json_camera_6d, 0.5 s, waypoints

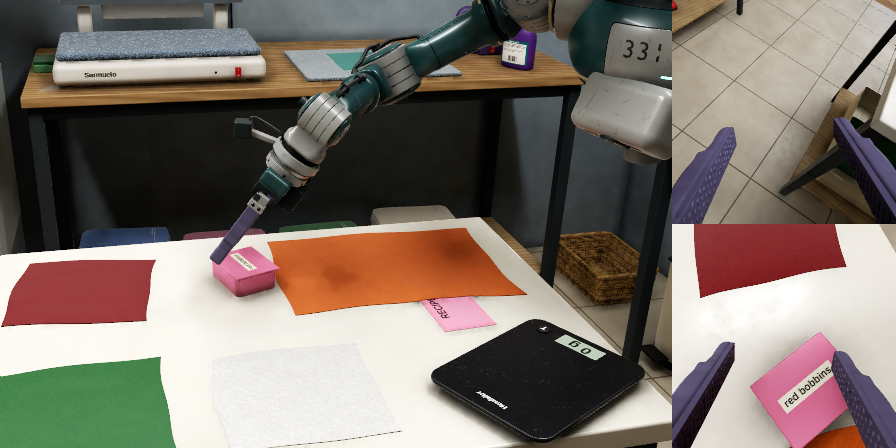R -152 29 1199, -60 73 32, 15 -29 94, 79. L 591 161 867, -66 73 -15, -71 -54 45, 80. Camera 578, 2 -92 -40
{"right": {"position": [-0.152, 0.029, 1.199], "rotation": [-0.785, -0.616, -0.066, 0.152, -0.295, 0.943], "gripper": 0.079}, "left": {"position": [0.591, 0.161, 0.867], "rotation": [-0.252, -0.407, -0.878, -0.706, -0.543, 0.455], "gripper": 0.080}}

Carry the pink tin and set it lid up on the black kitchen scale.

{"right": {"position": [-0.130, 0.027, 1.204], "rotation": [-0.609, -0.641, 0.468, 0.732, -0.226, 0.643], "gripper": 0.080}, "left": {"position": [0.591, 0.161, 0.866], "rotation": [-0.253, -0.407, -0.878, -0.706, -0.543, 0.455], "gripper": 0.080}}
